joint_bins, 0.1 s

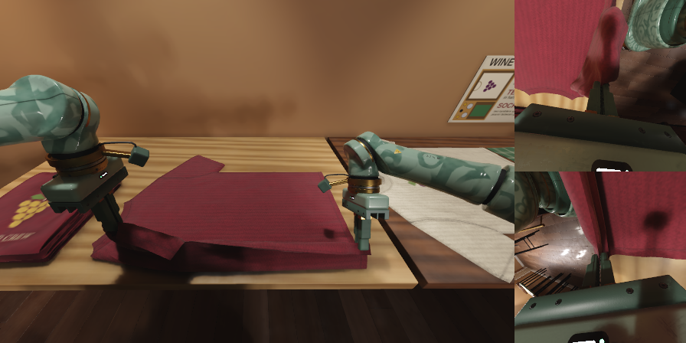R joints 100 40 -92 85 -122 138 -95, 480 -240 66, -52 -1 -85, 85 0 -52, 4. L joints 132 58 -109 113 147 -113 0, 457 277 165, -9 0 -100, -100 0 9, 3. Torso joints 212. Base. Head 0 36. Camera 211 0 461, 81 0 -58, 0 -100 0

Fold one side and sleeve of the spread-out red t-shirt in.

128 128 128 128 128 128 128 0 128 128 128 128 128 128 128 1 128 128 128 128 128 128
